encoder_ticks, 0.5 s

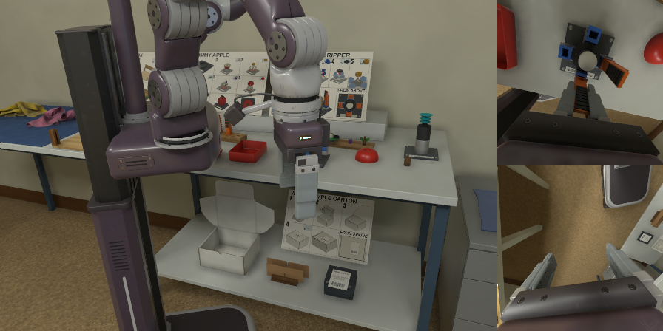R joints 60 14 13 108 0 45 -60, 238 -500 280, 0 0 -100, 0 100 0, 94. L joints 5 34 28 88 -1 30 -121, 467 227 129, 0 1 -100, 90 -43 -1, 23. Torso joints 770. Base. Camera 102 -1018 557, 11 91 -39, 99 -14 -5
2736,2210,2197,3278,2048,2556,1360,94,2109,2430,2369,3055,2041,2387,676,23,770,0,0,2048

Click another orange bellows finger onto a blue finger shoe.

2735,2210,2197,3278,2048,2556,1361,94,2109,2447,2376,3047,2041,2370,680,0,770,0,0,2048
